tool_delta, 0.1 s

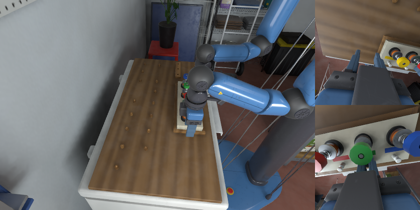R 206 588 703, 0 100 0, 9 0 100, 13. L 131 531 440, 0 100 0, 5 0 100, 44. Base. Camera 654, 2 69 73, 100 -2 0

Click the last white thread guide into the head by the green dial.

R500499499500500500515 L500500500 B500500500
